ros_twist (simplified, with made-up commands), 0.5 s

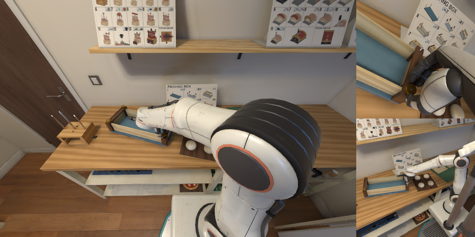R 510 251 1014, -1 -1 -100, 93 -38 0, 30, tips 21 41 177, 33 92 178, 9 92 178, -14 57 93, -30 56 84. Base. Head 0 44. Camera 23 157 1615, 72 0 -69, 0 -100 0

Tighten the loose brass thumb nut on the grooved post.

twist: {linear: {x: 0.001, y: 0.001, z: -0.016}, angular: {x: 0.02, y: 0.00, z: 0.76}}
gripper: {position: 0.018}
thumb: {thumb_x: 0.000, thumb_y: 0.014, thumb_z: 0.002}
index: {index_x: 0.000, index_y: -0.008, index_z: 0.000}
middle: {middle_x: 0.000, middle_y: -0.010, middle_z: 0.000}
ring: {ring_x: 0.000, ring_y: 0.000, ring_z: 0.000}
little: {little_x: 0.000, little_y: 0.000, little_z: 0.000}
cmd_vel: {linear: {x: 0.000, y: 0.000}, angular: {z: 0.000}}
head: {pan: 0.00, tilt: 0.00}
